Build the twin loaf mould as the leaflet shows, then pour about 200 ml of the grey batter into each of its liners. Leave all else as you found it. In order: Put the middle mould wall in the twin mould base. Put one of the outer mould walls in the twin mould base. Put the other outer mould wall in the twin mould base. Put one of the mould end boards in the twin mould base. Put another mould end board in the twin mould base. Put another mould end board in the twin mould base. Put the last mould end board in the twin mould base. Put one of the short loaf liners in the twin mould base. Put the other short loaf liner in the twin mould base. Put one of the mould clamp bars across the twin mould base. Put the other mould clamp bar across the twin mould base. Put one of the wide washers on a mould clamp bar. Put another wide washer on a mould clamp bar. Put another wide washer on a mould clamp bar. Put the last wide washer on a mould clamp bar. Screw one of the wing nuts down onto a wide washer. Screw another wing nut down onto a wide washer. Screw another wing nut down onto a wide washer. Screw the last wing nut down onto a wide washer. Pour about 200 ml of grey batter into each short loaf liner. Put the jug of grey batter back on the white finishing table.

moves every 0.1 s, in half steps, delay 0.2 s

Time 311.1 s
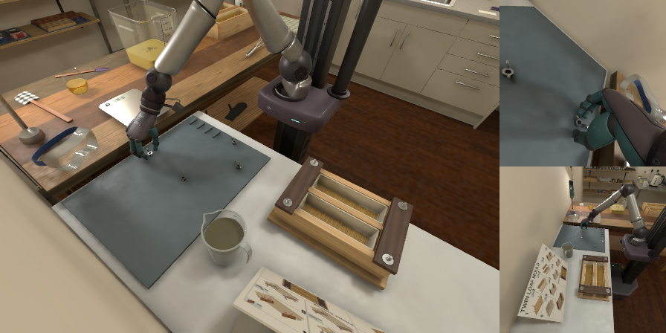C549 R425653395500600500442500419028t515525625i524568626m506568625r490540566l478539560e492538450

hold
Ri500500499
R504500502
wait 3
R502500501t500505500i500497501m500495500
hold
Rt500505500i500496500m500495500
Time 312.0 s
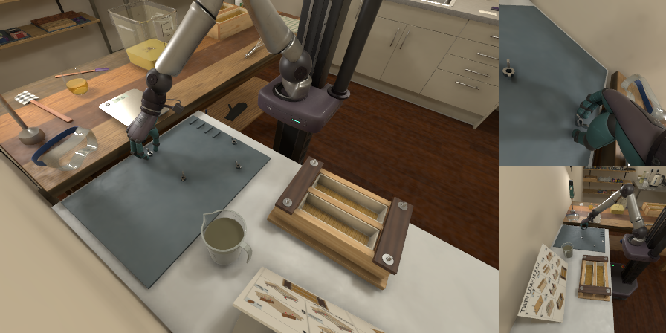C549 R425653395500600500442500419027t515526624i524568625m506568625r490540566l478539560e492538450

Rt500505500i500494500m500495500
Rt500504500i500494500m500495500
Rt500505500i500494500m500495500
Rt500506500i500494500m500495500
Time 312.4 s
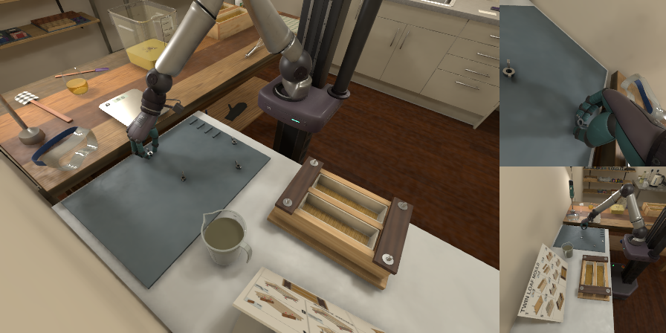C549 R425653395500600500442500419015t515531625i524561626m506560626r490540566l478539560e492538450

Rt500506500i500494500m500494500
Rt500502499i500493499m500499499
Rt500507498i499497499m500498499
Rt501513496i499496498m500496497r500500498l501500498
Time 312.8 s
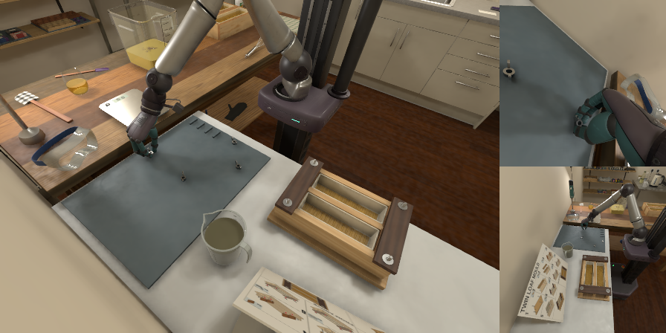C549 R425652395500600500442500419009t515532626i524556626m506556626r490540566l478539560e492538450

Rt502519494i498495497m499493497r500500497
R501500503i498493497r500500497l501500497
R502496501m499493497r500500497
R502488501i498492497r500500497l501500498
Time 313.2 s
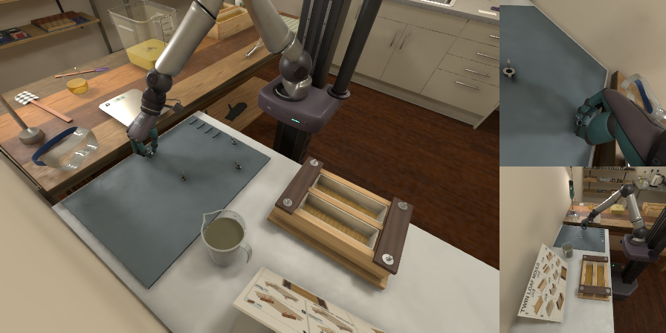C549 R425653395500600500442500419007t515534625i524556626m506556625r490540564l479539558e492538450

R502478501r500500497l500500498
R502470501
R502468501i499491497r500500497l500500498
R502472501
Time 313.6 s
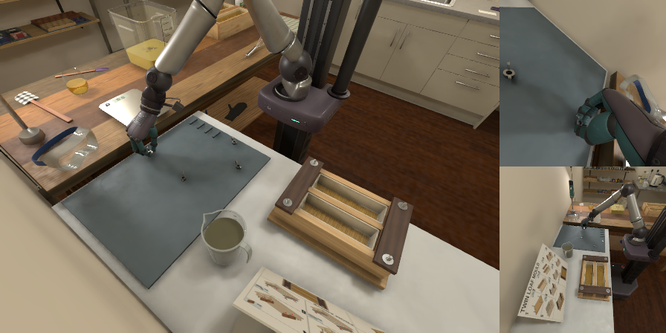C549 R425650395500600500442500419007t515534625i523557626m506556625r490540560l479539555e494537450

R501480503r500501498l500501498
hold
hold
Rr499501499l500501499
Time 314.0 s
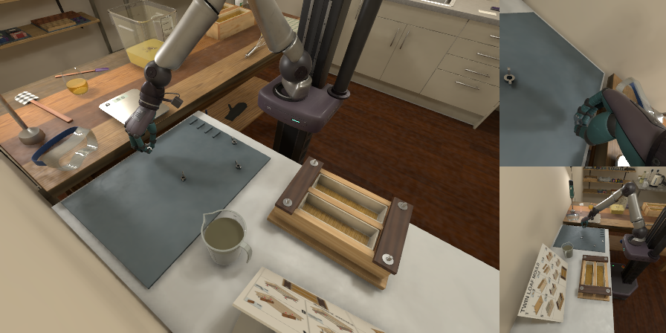C549 R425647395500600500442500419006t515534625i524556626m506556625r491540558l479540553e496535449

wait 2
R502466501r500501499l500501499
R504432500500498500500
R517394496500496500500
R534376492500492500500
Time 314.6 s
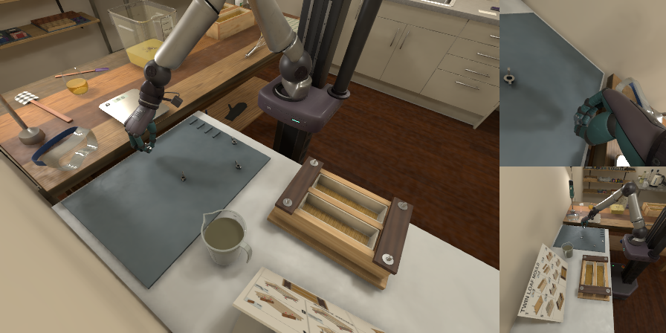C549 R425646395500600500442500419006t515534625i524556626m506556625r490542557l478541551e497535449

R562378482500486500500
R590392472500478500500
R615424463500472500500
R632454460500468500500
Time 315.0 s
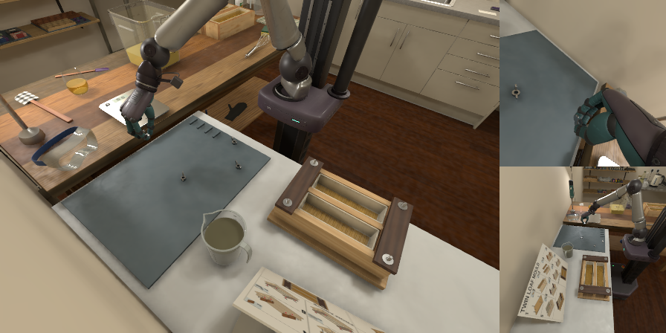C549 R430627393500600500446500416006t515534625i524556626m506556625r490542556l478542551e512526449

R642478455501464498500
R647490455500464500500
R647496455500464500500
R648498456500464500500
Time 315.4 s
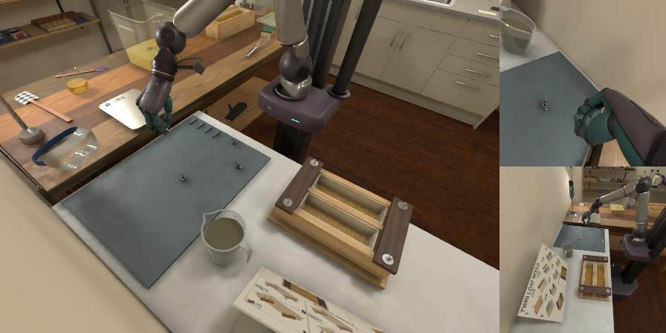C549 R450619387499600500461500408006t515534625i524556626m506556625r490542556l478542551e524521452

R648500456501464498500
R648500456501462498500
R648500456501462498500
R648498456498462499500
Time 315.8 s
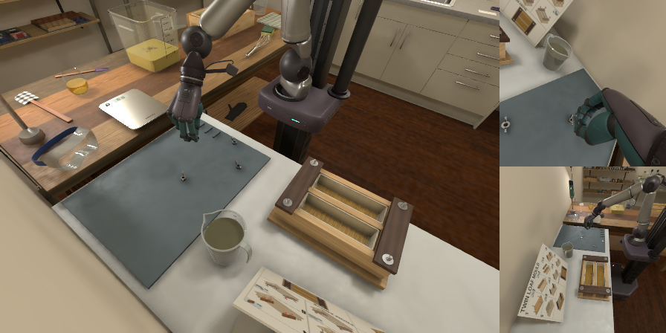C549 R473619379499600500480500402006t515534625i524556626m506556625r490542556l478542551e533518454

R647498455498464499500
R648498456498464499500
R647500455501464498500
R648500456501464498500t503516495i497490496m500493497r500501499
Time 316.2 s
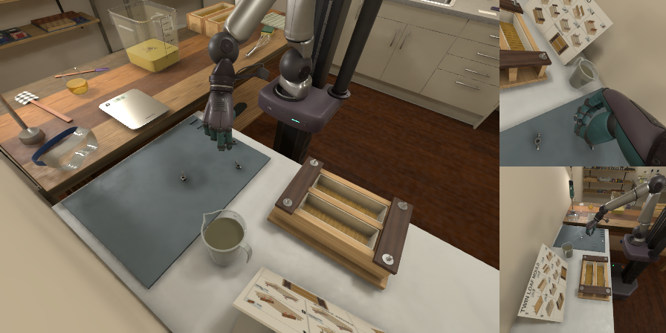C549 R494619373499600500497500400006t515534625i524556626m506556625r490542556l478542551e538517456

R648500456501462498500
R648498456500462500500
R647498455498464499500
R647498455498464499500
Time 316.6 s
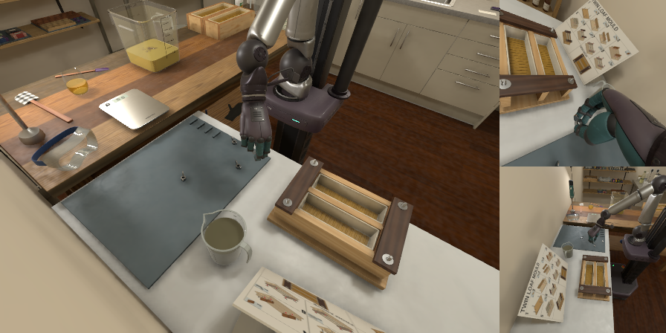C549 R520619364500600500519501402007t515534625i523556626m506556625r490543556l478542551e541517456

R647498455498464499500
R647498455498464499500
R647498455498464499500
R647498455501464498500
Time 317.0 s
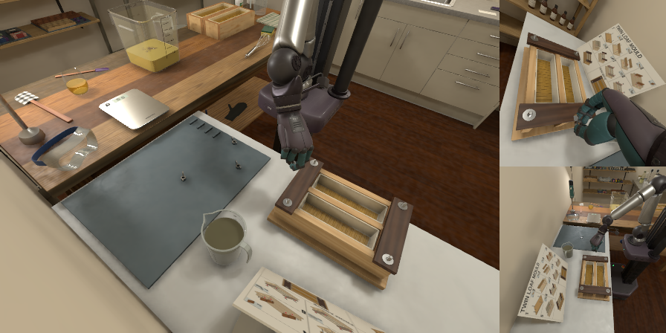C549 R543619357499600500538500408007t515534625i523556626m506556625r490543555l478542551e540518452

R648498456501462498500
R648498456500464500500
R648498456498464499500
R648498456498464499500
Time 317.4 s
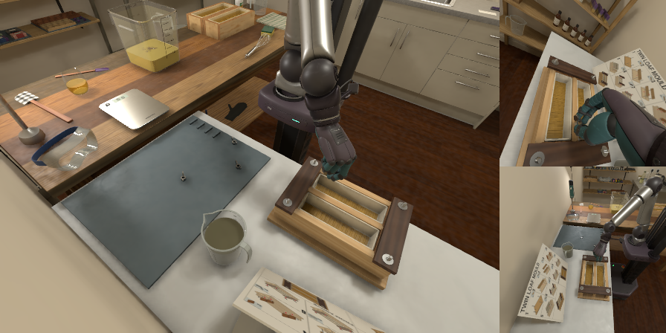C549 R563619350500600500554500416007t515534625i523556626m506556625r490543555l478542551e538519445

R647498455498464499500
R646500457499464497500
R639504458499466497500t501516495m500494497
R626510462498468499500
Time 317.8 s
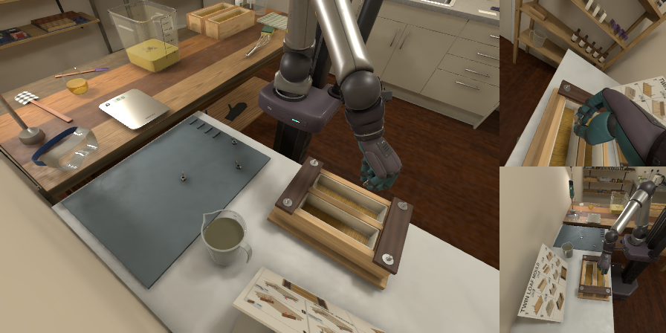C549 R586619343499600500569500428007t515534625i523556626m506556625r490543555l478542551e538522432

R593524474498476499500
R558536485
R528532494
hold
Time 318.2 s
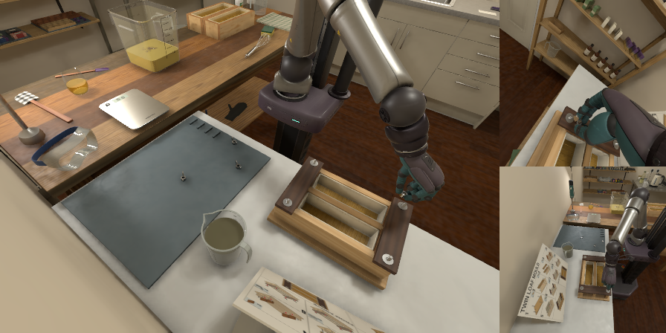C549 R607622336500600500582500442007t514534625i523556625m506556625r490543555l478542551e543530416

R504506502500498500500
hold
hold
hold
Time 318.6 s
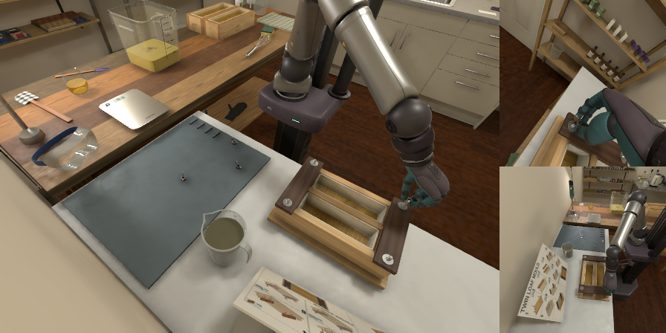C549 R610625335500600500583500444007t514534625i523556625m506556625r490543555l478542551e543531414

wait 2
R498498504
R498496504
hold
R498496504
R498498504
hold
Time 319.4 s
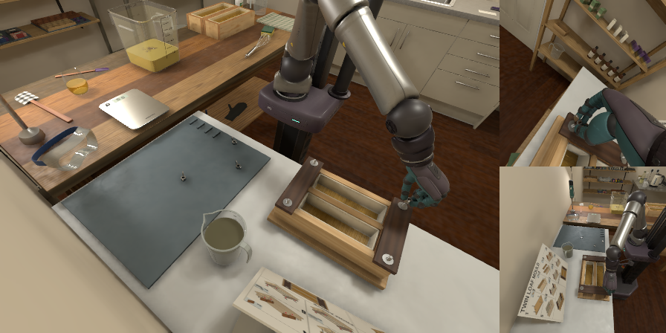C549 R610625335500600500583500444007t514534625i523556625m506556625r490543555l478542551e543531414

hold
R499502502
R499506502
R499508502
R498508504
R498506504
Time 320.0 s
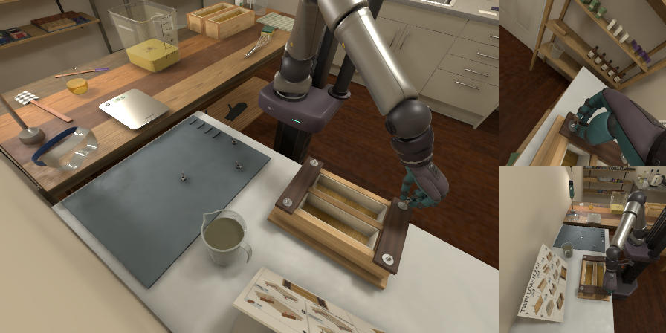C549 R609625335500600500583500444007t514534625i523556625m506556625r490543555l478542551e543531414

R498506504
R499506502
R499506502
hold
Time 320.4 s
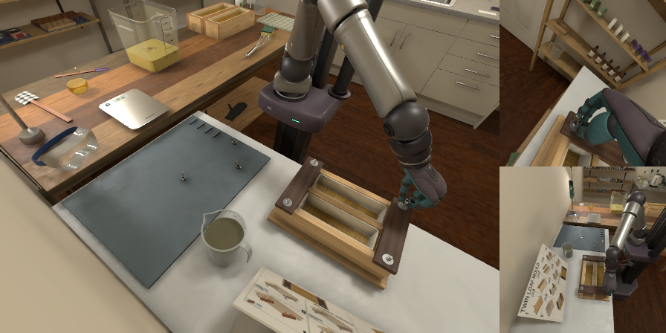C549 R609627335500600500583500444007t514534625i523556625m506556625r490543555l478542551e543532413

hold
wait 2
R498502504
R498504504
R498506504
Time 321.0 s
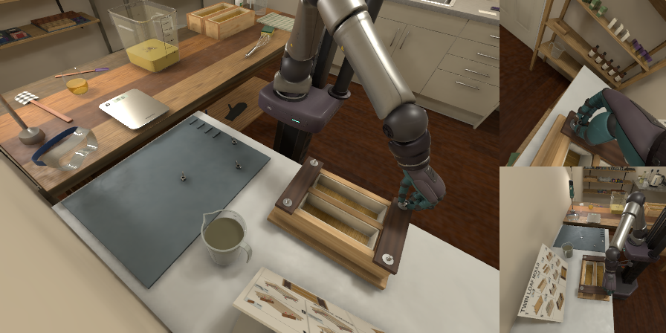C549 R609628335500600500583500444007t514534625i523556625m506556625r490543555l478542551e543532412

R501508503500506500500
R501508503500530500500
R500506504500560500500
R498502504500582500500
